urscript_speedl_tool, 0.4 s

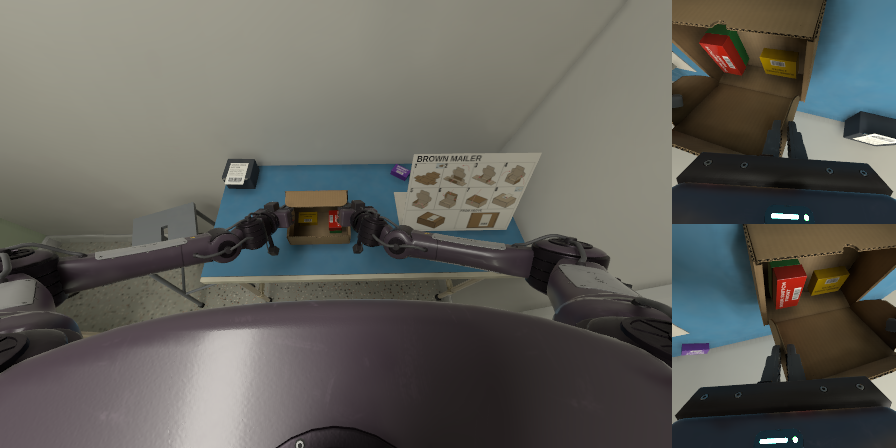R 38 638 413, -27 61 75, -96 -21 -17, 9. L -163 639 408, 24 61 76, -97 22 13, 9. Base. Camera 797, 0 88 48, 100 0 0

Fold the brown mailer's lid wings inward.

speedl(in_tool([0.050, -0.002, -0.004, -0.28, -0.44, -0.15]), a=5) # right
rq_move(240) # right
speedl(in_tool([0.051, 0.002, -0.006, 0.26, -0.42, 0.15]), a=5) # left
rq_move(239) # left
set_base([0.000, 0.000, 0.000])
